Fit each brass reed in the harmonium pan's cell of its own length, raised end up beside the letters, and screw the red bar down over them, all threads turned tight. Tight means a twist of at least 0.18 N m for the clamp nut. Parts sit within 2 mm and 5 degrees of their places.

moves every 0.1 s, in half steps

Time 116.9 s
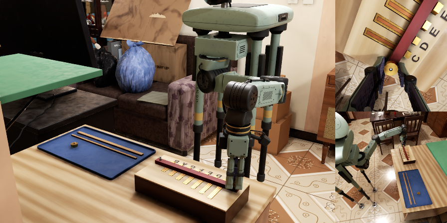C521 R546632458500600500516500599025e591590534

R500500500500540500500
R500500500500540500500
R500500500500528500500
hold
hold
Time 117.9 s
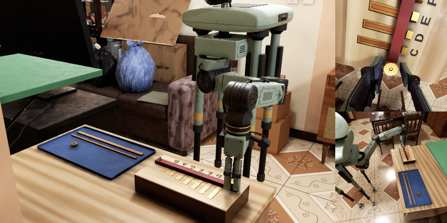C521 R546632458500600500538500593034e591590534

R500482500
R496466502e492476499
R477454516498496500500e496470504
R456452532494492500508e505474508
R432468548486482503500e517486511
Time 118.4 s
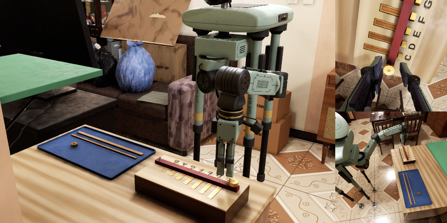C521 R540622462499600497533503594036e590585534

R418488557480472506500e525496514
R410498559477464510500e525502514
R412500559475460514500e519502511
R407500562478456520500e513502507
R411500561484456523500e502504500
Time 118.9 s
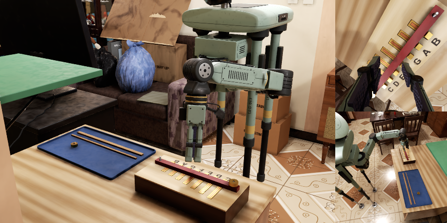C521 R516621478494596474497526597042e596585538

R407500564492456523500e483502489
R405500566500456524500e469498482
R405500566506456524500e460496479
R409500565510456521500e450496476
R409502563512456521500e446496476
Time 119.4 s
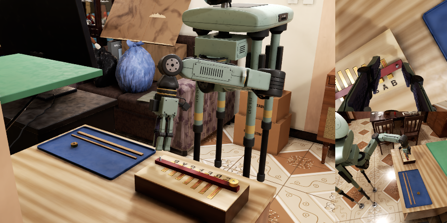C521 R491621495486595471454520587042e587584533

R407504566512456521500e440496477
R407508566514458521500e436498477
R409510563514458519500e434498479
R407516566516456519500e428502480
R409520565516456519500e426502484
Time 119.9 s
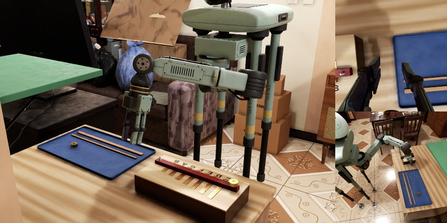C521 R467624513480595476422500562042e570583527

R407520566516456519500
R411520563515456517500
R411522563517458515500
R411522563519458513500e413508497
R413522563522456504500e404502504
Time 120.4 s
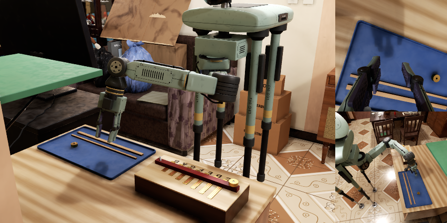C521 R442630530477596482405482525042e547585525

R413520563526454498500e387500513
R413522563525456490500e379504522
R417522563523458484500e378506532
R415522565521462482500e371510542
R415522563517468483500e378512552
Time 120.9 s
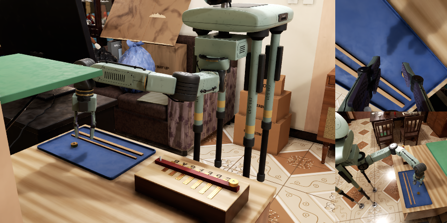C521 R419636547494600497402493484042e515586532

R422524556509478485500e396510554
R437524545503488492500e423510546
R462524527
R485524511
R496516500500500502500
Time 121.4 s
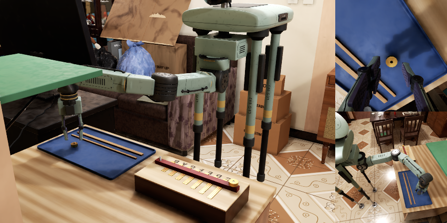C521 R408642555500600500403500476042e497589542

hold
hold
hold
R500508500
R500518500
R500530498
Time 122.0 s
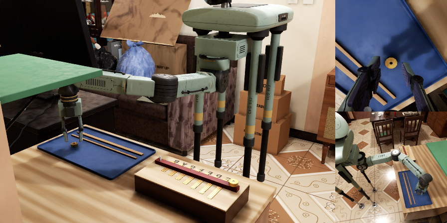C521 R408644555500600500403500476042e497591541

R500532498500500500493
R500526500
R500514500
hold
R500502500
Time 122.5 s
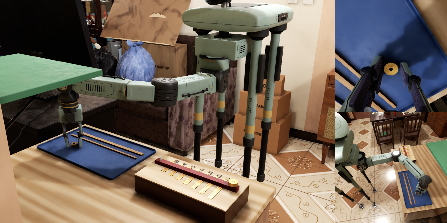C521 R407650555500600500403500476035e497594541

R500502500500500500465
hold
hold
hold
hold
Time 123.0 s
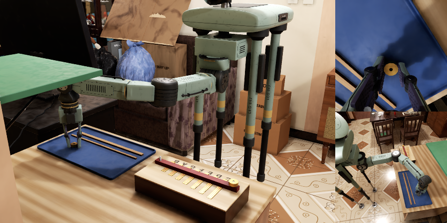C521 R407650555500600500403500476025e497594541

hold
hold
hold
R502482500
R504464498e508478499
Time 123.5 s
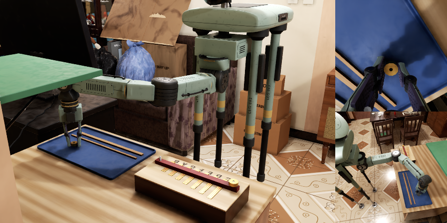C521 R408647555500600500403500476025e497593541

R523450484496496506500e531464483
R544448468493490515500
R564456453490482525500
R578468444487472533500
R585474439487468533500e641484451
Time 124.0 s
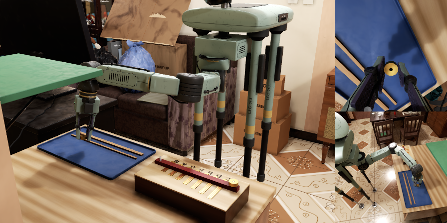C521 R423637544480597489411477461025e518587530

R587474439490466527500e634486465
R587474439495466516500e611486481
R589476439500464506500e598486490
R591476439504464500500e586486497
R591474437506464500500e584488501
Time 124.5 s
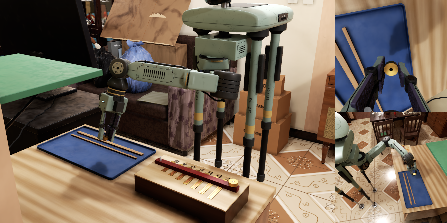C521 R447630528475594479430467436025e548583525

R591474437504466500500e583492505
R593476436504466502500e581492510
R589476439504464502500e575494512
R591476439504464500500e572490516
R592480441511466493500e555490516
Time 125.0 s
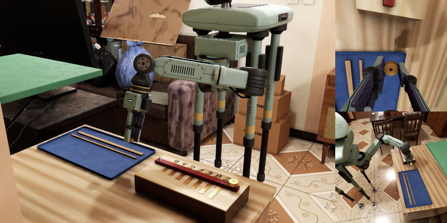C521 R471623511481595476455470416025e570581528

R591484439521466486500e537490513
R592488441531466482500e521492508
R588494443532470479500e508496503
R580500447527478484500e508502501
R569508454519486488500e514508503
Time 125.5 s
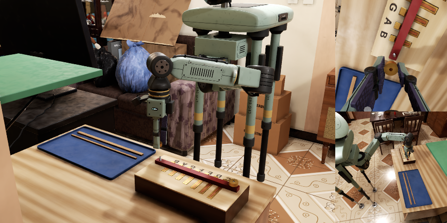C521 R495621497498600498476497403025e577580530

R544516470e514508503
R519518486502498498500
R506514496
hold
hold
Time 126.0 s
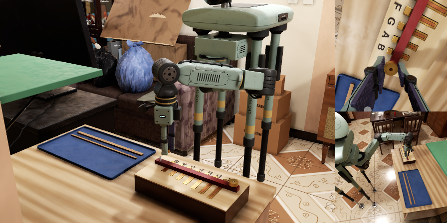C521 R499625494500600500478500402025e579582530

hold
R492502503
R484504503
R478508504
R480510504
R488510503
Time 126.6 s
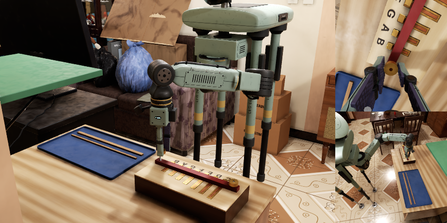C521 R495626494500600500478500402025e576583529

R496508502
R498506500
hold
hold
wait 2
R500502500
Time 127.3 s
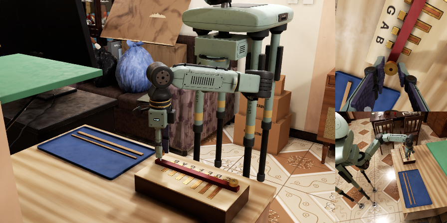C521 R494627494500600500478500402025e576583529

R500506500
R500510502
R500510502
R500510500
R500510500
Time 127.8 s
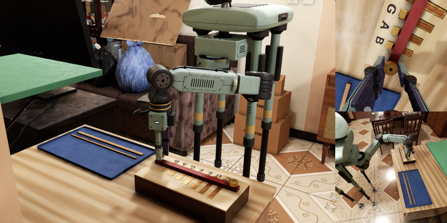C521 R494630495500600500478500402025e576585529

R500508500
R500506500
R500502500
R500500500
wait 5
R500500500500544500500
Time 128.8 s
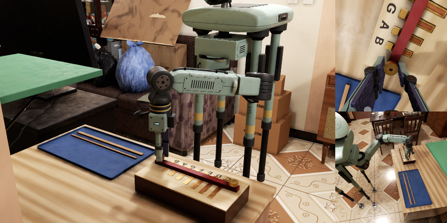C521 R494631495500600500478500402025e577585529

R500500500500588500500
R500500500500608500500e498516496
R500500500500608500500e498508498
R500500500500608500500e502484504
R500500500500608500500e502482504
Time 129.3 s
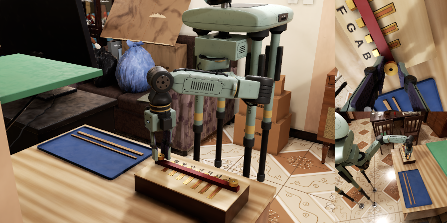C521 R494631495500600500410500457025e576587528

R500500500500606500500
R500500500500608500500e500512498
R500500500500606500500
R500500500500606500500e500502500
R502500500500608500500e502482504
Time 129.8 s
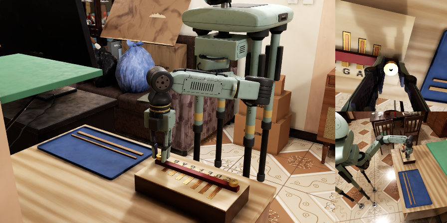C521 R494631495500600500414500551025e576588528

R502500500498608500500
R502500500500608500500e502504500
R502500500500608500500
R502500500500608500500e500512498
R502500500500606500500e502484504
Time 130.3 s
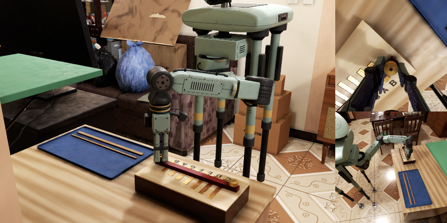C521 R494631495500600500496500600025e576589528

R502500500500606500500e502482504
R502500498500608500500e500500500
R502500498500608500500
R502500498498608500500e500512498
R502500498498608500500e500500500
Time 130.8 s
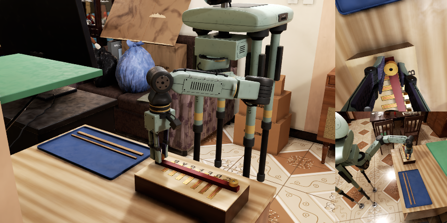C521 R494631495500600500581500558025e576588528

R500500498500606500500e502482504
R500500498500606500500e504488504
R500500498498606500500
R500500498498608500500e500512498
R500500498500608500500
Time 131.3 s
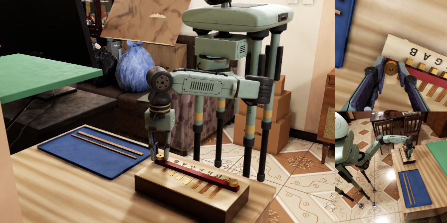C521 R494631495500600500594500465025e576588528

R500500498500608500500e498508498
R500500498500592502510
R500500498500516502508
R500500500500438500500e502494502
R500500502500396500500
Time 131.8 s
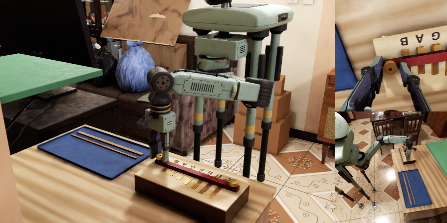C521 R494631494500600500576500435033e576589528

R500500502500388500500e504486504
R500500500500388500500
R500500498500388500500e500478504
R500500500500386500500
R500500500500386500500e500480504
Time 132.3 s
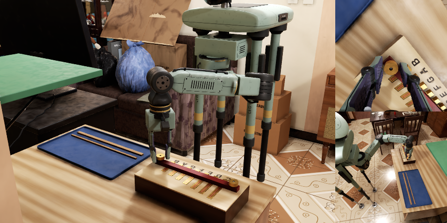C521 R494631495500600500595500532033e577585529

R500500500500388500500
R500500500500388500500e502480506
R500500500500388500500
R500498500500388500500e500478506
R500500500500386502500
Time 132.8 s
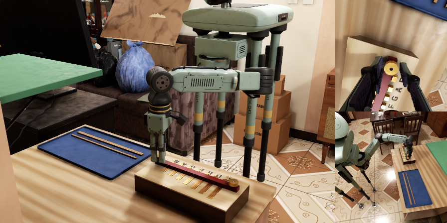C521 R494631495500600500521500598033e577580530

R500500500500388500500e503476508
R500500500502388500500
R498498500500386500500e499472508
R500500500500388500500
R500500500500388500500
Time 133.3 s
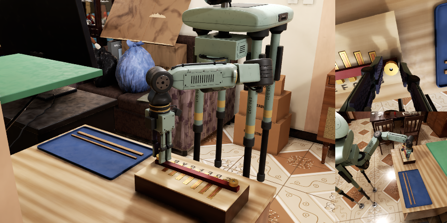C521 R494631495500600500426500567033e576574532

R500500500500390500500e502500502
R500500500500386502500
R500500500500386502500
R500500500500386500500e502502500
R500500500500388500500
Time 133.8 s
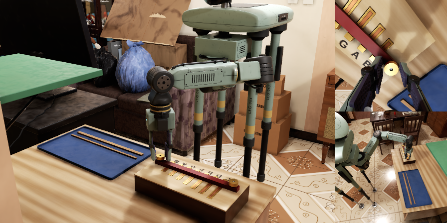C521 R494631495500600500404500472033e577573532

R500500500500386500500
R500498500500386500500e500500500
R500500500500388500500
R500502500502388500500
R500500500500396500500e497476508
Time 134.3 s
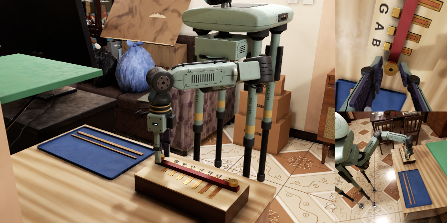C521 R494631495500600500476500403033e576572532

R500500500500434500500
hold
R500500500500496500500
R500500500500500500467
hold
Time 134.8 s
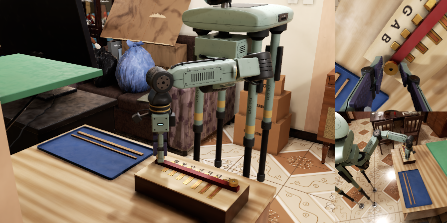C521 R494631495500600500505500400033e576570533

hold
hold
hold
hold
hold
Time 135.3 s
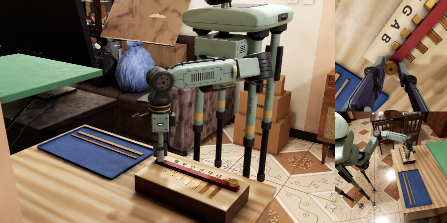C521 R494631495500600500505500400025e576570533

hold
R500500500500546500500
R500500500500592500500e506522494
R500500500500608500500
R500500500500612500500e501524492
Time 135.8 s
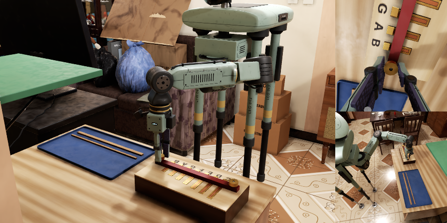C521 R494631495500600500455500411025e576574532

R500500500500612500500
R500500500500612500500e504524494
R500500500500614500500
R500500500500612500500e504520496
R500500500500612500500
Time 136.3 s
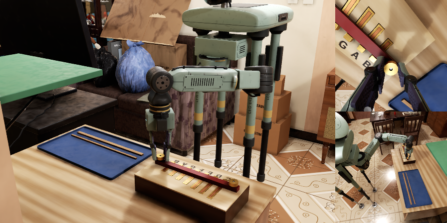C521 R494631495500600500400500494025e577580530

R502500500500610500500e502518496
R502500500500612500500
R502500500500608500500e500518496
R500500500500612500500
R500500500500612500500e498514496
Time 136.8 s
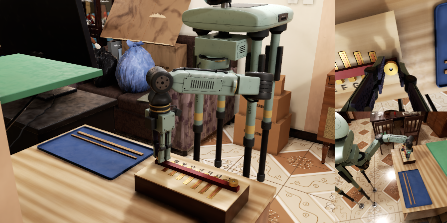C521 R494631495500600500441500581025e576585529

R502500500500614500500
R502500498500612500500e502516498
R502500498500610500500e500512498
R500500498500610500500e500502500
R500500498500612500500e502484504
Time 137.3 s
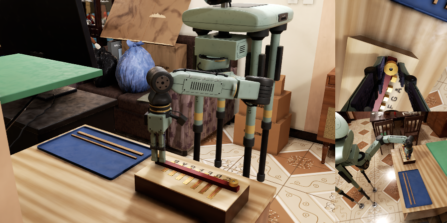C521 R494631495500600500540500592025e576588528

R500500498500610500500e500488502
R500500498500612500500
R500500498500612500500e500512498
R500500498500610500500
R500500500500610500500e502484504
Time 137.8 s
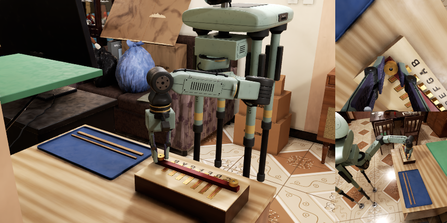C521 R494631495500600500599500513025e576589528

R500500500500610500500e500478504
R500500500500610500500
R500500500500610500500e500512498
R500500500500596500510
R500500500500520500508e500500500
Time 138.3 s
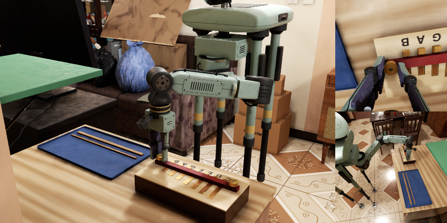C521 R494631495500600500566500425026e576589528

R500500500500436500500
R500500500500394500500e502482504
R500500500500386500500
R500500500500388500500e502484504
R500502500500388500500
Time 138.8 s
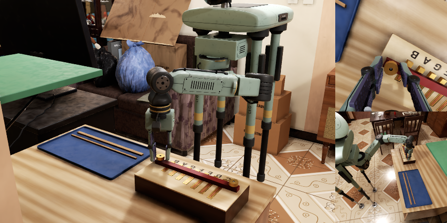C521 R494631495500600500600500497033e577585529

R500500500500388500500e500480504
R500500500500390500500
R500500500500390500500e502478506
R500500500500386500500
R500498500500386500500e500478506
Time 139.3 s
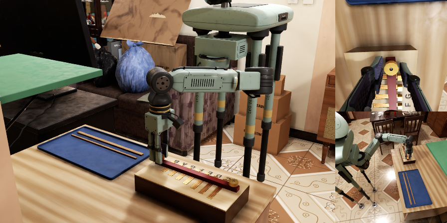C521 R494631495500600500553500585033e577580530

R500500500500390500500
R500500500500388500500e501476508
R500500500500388502500
R502498500500388500500e501472510
R500500500500388500500
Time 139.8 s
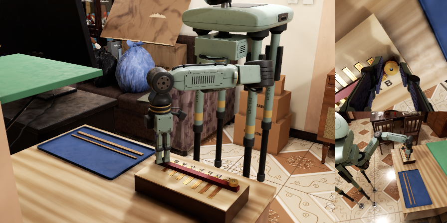C521 R494631495500600500456500590033e577574532

R500500500500386500500e498492502
R498500500500386502500
R500500500500386500500
R500500500500386500500e500510496
R500500500500390500500
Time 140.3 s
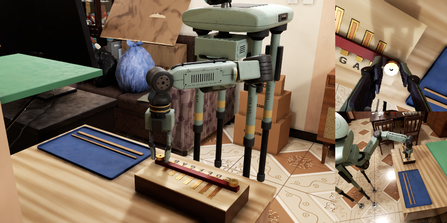C521 R494631495500600499400500507033e577573532

R500502500502388502500
R500498500500388500500e500500500
R500498500500388500500
R500500500500386500500
R500500500500386500500e500502500
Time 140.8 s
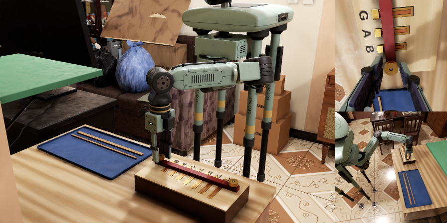C521 R494631495500600500443500418033e576573532

R500500500500386500500
R500502500500394500500
R500500500500434500500
R500500500500474500500
hold
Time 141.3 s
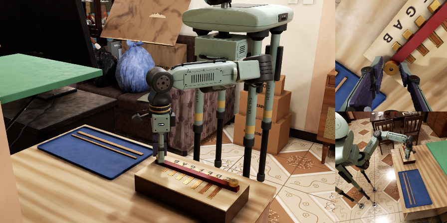C521 R494631495500600500511500401033e576572533

R500500500500500500467
hold
hold
hold
hold
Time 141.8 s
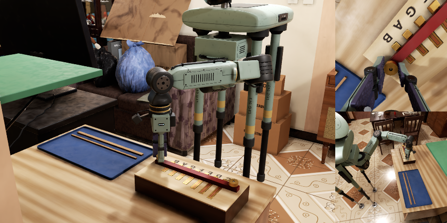C521 R494631495500600500511500401025e576572533

hold
hold
hold
R500500500500544500500e502506498
R500500500500586500500
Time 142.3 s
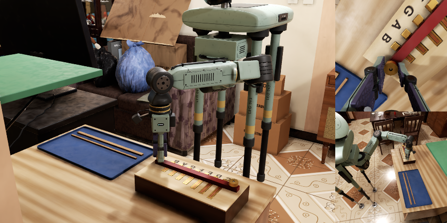C521 R494631495500600500499500400025e576572532

R500500500500602500500e504520494
R500500500500604500500
R500500500500604500500
R500500500500606500500e502522494
R500500500500604500500
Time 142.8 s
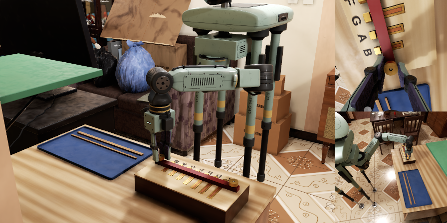C521 R494631495500600500418500443025e577579530

R502500500500606500500e502518496
R502500500500606500500
R502500500500604500500e500516496
R502500500500606500500
R502500500500608500500e500516496
